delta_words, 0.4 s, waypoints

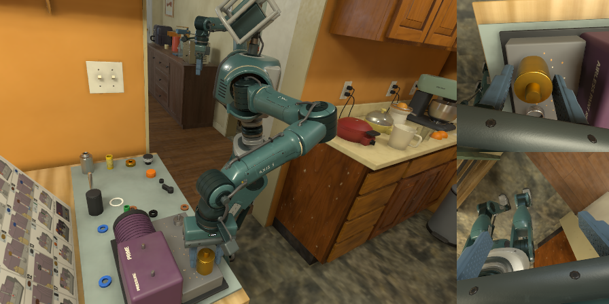R -114 259 1309, 0 100 0, -2 0 100, 110. L 13 510 403, 0 100 0, -97 0 -26, 49. Base. Camera 604, 6 47 88, 99 -13 0

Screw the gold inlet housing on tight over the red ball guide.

R up 1 L right 1 up 1 ccw 54
